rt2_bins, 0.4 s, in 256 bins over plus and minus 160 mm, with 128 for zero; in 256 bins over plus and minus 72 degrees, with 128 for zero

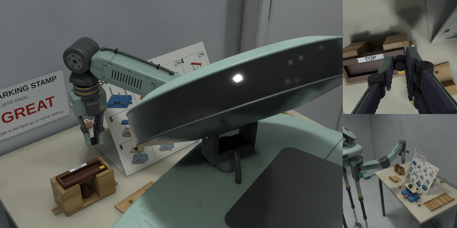R 695 -243 967, 1 -1 -100, -44 -90 0, 15. Base. Camera -39 367 1657, 51 -66 -55, -80 -60 -1

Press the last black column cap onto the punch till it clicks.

0 64 102 134 128 127 113 237 128 128 128
